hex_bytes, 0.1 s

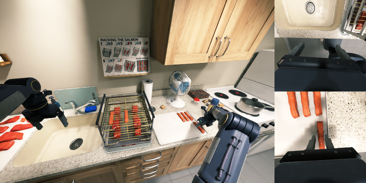R 540 670 516, -5 97 25, 98 0 20, 32. L -428 393 301, 0 100 0, 99 0 14, 110. Base. Head -8 32. Camera 887, 0 53 85, 100 0 0

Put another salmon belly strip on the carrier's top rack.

800800844800800800B69800800800800800800000800800800800800
